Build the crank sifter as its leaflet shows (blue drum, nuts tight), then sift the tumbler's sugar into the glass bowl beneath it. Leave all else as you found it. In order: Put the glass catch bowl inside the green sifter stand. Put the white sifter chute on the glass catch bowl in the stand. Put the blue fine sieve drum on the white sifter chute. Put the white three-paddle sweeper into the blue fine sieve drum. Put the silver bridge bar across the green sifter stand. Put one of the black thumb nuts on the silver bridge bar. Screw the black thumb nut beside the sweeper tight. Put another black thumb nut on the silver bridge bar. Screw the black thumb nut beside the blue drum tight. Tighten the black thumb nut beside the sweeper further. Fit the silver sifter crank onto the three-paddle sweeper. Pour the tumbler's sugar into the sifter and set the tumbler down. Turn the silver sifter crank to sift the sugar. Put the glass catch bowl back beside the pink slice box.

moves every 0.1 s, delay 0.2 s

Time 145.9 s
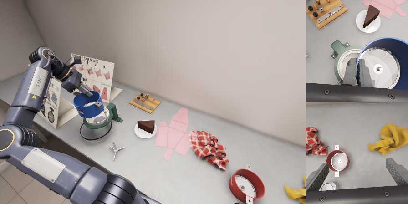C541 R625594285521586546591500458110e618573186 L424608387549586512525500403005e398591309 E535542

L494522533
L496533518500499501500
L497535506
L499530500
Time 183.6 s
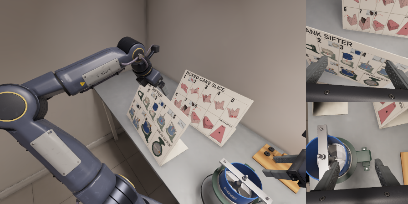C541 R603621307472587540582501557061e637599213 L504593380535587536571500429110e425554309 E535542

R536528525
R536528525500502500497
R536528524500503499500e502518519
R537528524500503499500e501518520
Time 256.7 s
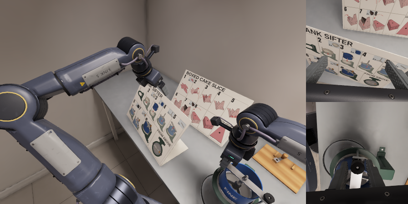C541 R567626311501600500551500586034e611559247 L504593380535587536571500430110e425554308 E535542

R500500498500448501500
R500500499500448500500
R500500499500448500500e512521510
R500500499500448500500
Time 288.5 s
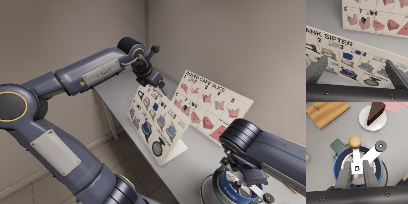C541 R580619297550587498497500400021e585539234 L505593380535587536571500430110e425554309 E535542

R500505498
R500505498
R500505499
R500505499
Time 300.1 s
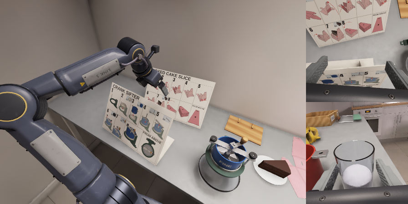C541 R736668212583521449448500415057e636597233 L504593380535587536571500430110e424554309 E535542

R499499500500500500490
R499499500500500500490
R498497500501500500490
R496492501
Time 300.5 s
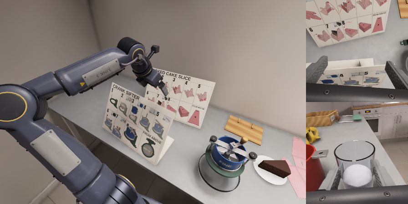C541 R736668213583521449448499415056e636597233 L504593380535587536571500430110e424554309 E535542

R494484502499499500500
R491476503498499500500
R484473507497498501500
R474476513496497502500
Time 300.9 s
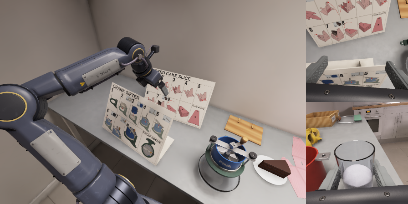C541 R734663214584521450449499414056e634591233 L504593380535587536571500430110e424554309 E535542

R466479518495497502500
R463482519495497502500
R463484519495497502500
R463486519495497502500
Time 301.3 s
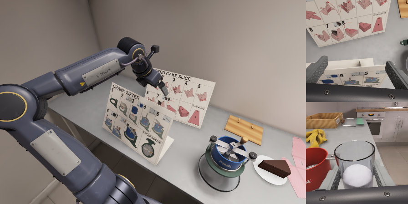C541 R721654221586521452453491412056e628577234 L504593380535587536571500430110e424554309 E535542

R462488519495496502500e484479509
R462488519495496502500
R462488519495497502500
R462489520495497502500
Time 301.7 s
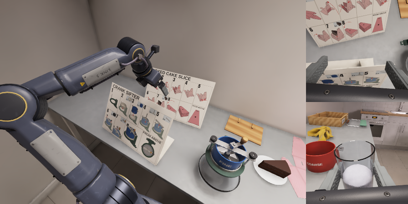C541 R705648229588520456459483410056e621567237 L504593380535587536571500430110e424554309 E535542

R462490520495497502500
R461490520495497503500
R462490520495497502500
R461491520495496502500
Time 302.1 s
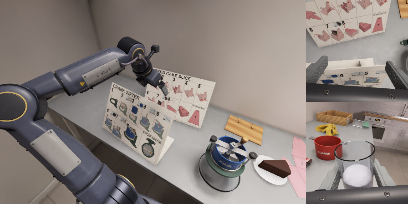C541 R688644238589521459464475410056e615560239 L504593380535587536571500430110e424554309 E535542

R461491520495496502500
R461491520495497503500
R462492520496497502500
R461492520495497502500
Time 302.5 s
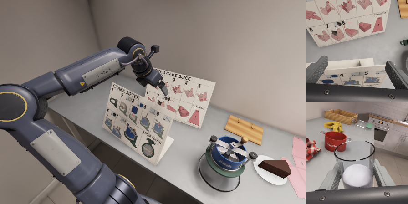C541 R672641247590521463470467410056e609555242 L504593380535587536571500430110e425554309 E535542

R462492519495497502500
R461493520495497503500
R461493520495496503500
R461493520495496502500
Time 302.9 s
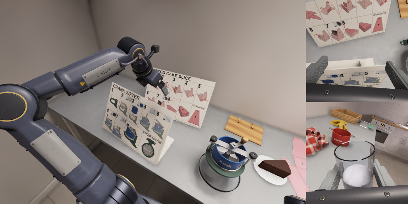C541 R655637256591522466477460411056e603552246 L504593380535587536571500430110e425554309 E535542

R462493520495497502500
R461493520495497502500
R462494520495497502500
R461494520495497503500
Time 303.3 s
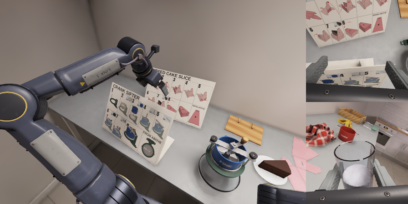C541 R638634265593522470483453413056e597551252 L504593380535587536571500430110e425554308 E535542

R461494520496497503500
R461494520496496502500
R462494519495496502500e475497519
R461494520495497503500e470496518
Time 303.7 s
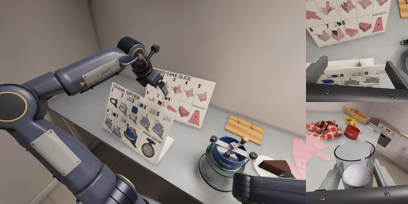C541 R622632273593524473489447416056e590550258 L504593380535587536571500430110e425554308 E535542

R461494520495497503500e467496515
R461495520495496502500e463496514
R462494520495496502500e464497512
R461495520496497503500e464498510
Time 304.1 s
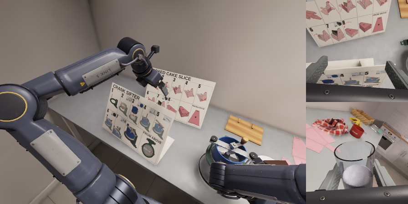C541 R605630282594525476496440420056e576548265 L504593380535587536571500430110e425554308 E535542

R462495519496497503500e465499507
R463495519495496502500e463500505
R463496518495496502500e466502506
R462497519496496503500e465503505
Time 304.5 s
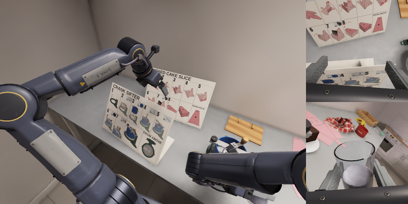C541 R588628291594527479502434425056e560547268 L504593380535587536571500430110e425554308 E535542

R470498515497497502500e472503504
R486499506
hold
hold
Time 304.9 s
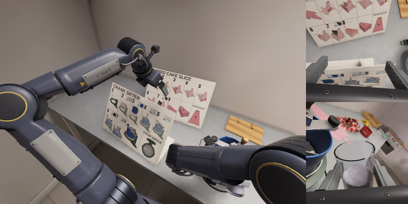C541 R576627298594529482507431428056e550549270 L505593380535587535571500430110e425554308 E535542

hold
hold
hold
R501500498
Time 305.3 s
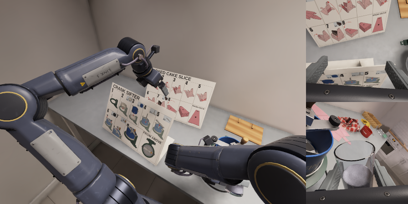C541 R576627298594529482507431428056e550549270 L505593380535587536571500430110e425554308 E535542

hold
hold
hold
R502497499492500502500
R503495500485501504500e501501501
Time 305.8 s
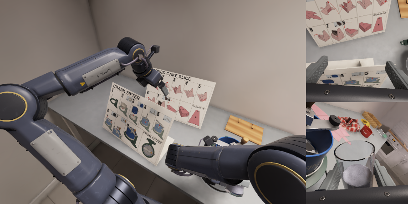C541 R576628298594529482507431428056e550549270 L505593380535587536571500430110e425554308 E535542

R503495501483501504500e494501500
R501494501484500503500e490501500
R500494502484500503500e489502500
R501494502485500503500e489502501
